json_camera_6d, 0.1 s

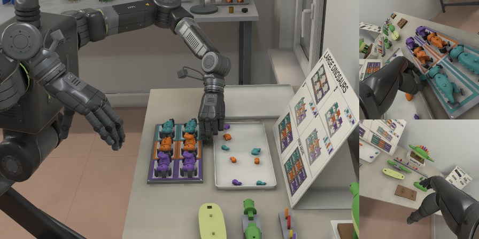R -172 33 1080, 4 89 46, 97 8 -24, 96, tips 15 -12 123, 21 106 124, 4 106 125, -13 107 122, -28 104 102. L 81 55 1662, 4 89 46, 21 -45 87, 9, tips 15 -30 124, 16 -64 125, 6 -44 74, -10 -40 66, -22 -39 60. Base. Camera 827, -4 -89 -46
{"right": {"position": [-0.172, 0.033, 1.080], "rotation": [0.248, -0.454, 0.856, 0.968, 0.081, -0.238], "gripper": 0.096, "thumb": [0.015, -0.012, 0.123], "index": [0.021, 0.106, 0.124], "middle": [0.004, 0.106, 0.125], "ring": [-0.013, 0.107, 0.122], "little": [-0.028, 0.104, 0.102]}, "left": {"position": [0.081, 0.055, 1.662], "rotation": [-0.978, -0.059, 0.200, 0.205, -0.454, 0.867], "gripper": 0.009, "thumb": [0.015, -0.030, 0.124], "index": [0.016, -0.064, 0.125], "middle": [0.006, -0.044, 0.074], "ring": [-0.010, -0.040, 0.066], "little": [-0.022, -0.039, 0.060]}, "base": [0.000, 0.000, 0.000]}

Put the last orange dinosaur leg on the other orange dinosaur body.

{"right": {"position": [-0.172, 0.032, 1.080], "rotation": [0.248, -0.454, 0.856, 0.968, 0.081, -0.238], "gripper": 0.096, "thumb": [0.015, -0.012, 0.123], "index": [0.021, 0.106, 0.124], "middle": [0.004, 0.106, 0.125], "ring": [-0.013, 0.107, 0.122], "little": [-0.028, 0.104, 0.102]}, "left": {"position": [0.081, 0.055, 1.662], "rotation": [-0.978, -0.059, 0.200, 0.205, -0.454, 0.867], "gripper": 0.004, "thumb": [0.015, -0.034, 0.124], "index": [0.016, -0.059, 0.125], "middle": [0.006, -0.044, 0.074], "ring": [-0.010, -0.040, 0.066], "little": [-0.021, -0.039, 0.060]}, "base": [0.000, 0.000, 0.000]}
